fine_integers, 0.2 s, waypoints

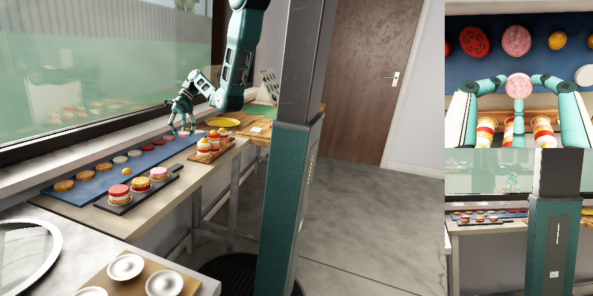R 409 -112 59, 0 -1 -100, -47 -88 0, 48, tips 0 -32 152, 28 16 152, -28 16 152. Base. Camera -292 851 426, 43 -83 -35, -88 -47 4
40933,-11228,5864,30429,-7602,3,4842,0,-3241,15177,2812,1624,15175,-2828,1633,15188,0,0,0

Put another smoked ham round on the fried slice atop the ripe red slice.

40802,-5296,6057,30642,-7089,20,3490,0,-2713,15030,2147,1202,14948,-2230,1292,15019,-2,0,2
